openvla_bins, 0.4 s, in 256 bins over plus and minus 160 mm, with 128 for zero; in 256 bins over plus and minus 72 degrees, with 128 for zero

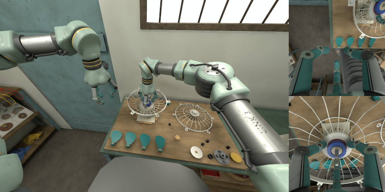R 17 38 630, 0 77 64, 75 43 -51, 61, tips 0 -38 147, 33 19 146, -33 19 146. L -184 6 451, 0 76 65, 92 -26 30, 42, tips 0 29 146, 25 -15 146, -26 -14 146. Base. Camera 594, 0 -77 -64

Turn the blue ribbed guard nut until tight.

128 128 128 128 79 86 109 128 128 128 128 128 128 128 128 128 128 128 128 128 128 128 76 128 128 128 128 128 128 128 128 128 128 128 128
